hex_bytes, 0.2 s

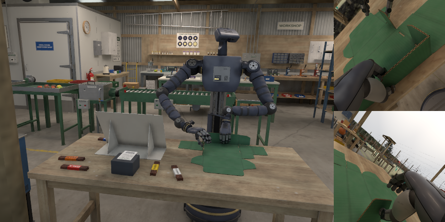R 252 535 1435, 45 80 -41, 59 -60 -54, 53, tips 15 13 124, 21 80 125, 4 80 125, -12 80 122, -28 83 109. L 402 593 1624, 5 98 18, 29 -19 94, 0, tips 17 -41 123, 21 -54 124, 5 -54 123, -13 -52 121, -28 -54 109. Base. Camera 611, 0 23 97, 100 -2 0

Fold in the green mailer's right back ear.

8948A99028E97FC7FE78980180B80D8008008008008008008008008008008008007FA7F8801800800800FFF800800800800800800800800800800800800800800800800800800
